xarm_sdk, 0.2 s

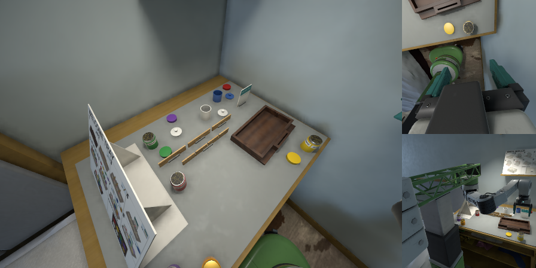R 346 -422 316, 0 0 -100, 0 -100 0, 94. Base. Head -41 53. Camera 498 147 547, 45 -39 -80, -66 -76 0
arm.set_servo_cartesian([346.3, -421.9, 316.3, 180.0, 0.0, 0.0])
arm.set_gripper_position(850)
base.move(0.0, 0.0, 0.0)
head.move(-40.9, 53.2)

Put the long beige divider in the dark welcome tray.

arm.set_servo_cartesian([346.3, -422.1, 316.3, 180.0, 0.0, 0.0])
base.move(14.7, 2.5, -0.6)
